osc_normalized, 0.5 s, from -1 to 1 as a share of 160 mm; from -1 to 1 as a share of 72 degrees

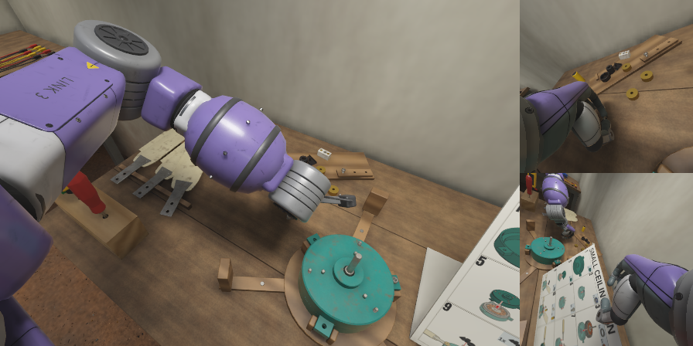R 463 -332 322, 0 0 -100, 61 79 0, 16, tips 17 25 106, 17 69 108, 6 44 74, -10 40 66. L 477 167 16, 1 0 -100, -80 -60 -1, 1, tips 18 -35 106, 19 -57 107, 6 -44 68, -10 -41 60. Base. Head 32 47. Camera 161 43 490, 58 36 -73, 53 -85 0

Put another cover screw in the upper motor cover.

[0.000, 0.000, 0.000, 0.000, 0.000, 0.000, 0.67, 0.000, 0.000, 0.000, 0.000, 0.000, 0.000, 0.000, 0.000, 0.000, 0.000, 0.000, 0.000, -0.076, -0.104, 0.317, -0.114, 0.003, -0.089, 1.00, 0.000, 0.000, 0.000, 0.000, 0.000, 0.000, 0.000, 0.000, 0.000, 0.000, 0.000, 0.000, 0.000, 0.000, 0.000, 0.000, 0.000]
